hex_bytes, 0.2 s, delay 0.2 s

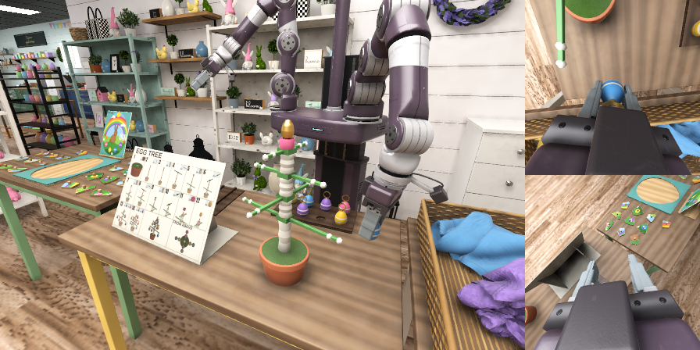R -283 43 1151, -71 67 -24, -32 -1 95, 56. L 242 331 505, -12 98 13, 67 -1 74, 38. Base. Camera 1269, 0 36 93, 100 1 0

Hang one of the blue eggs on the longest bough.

80080080080080080066780479A841800800800B22800800800
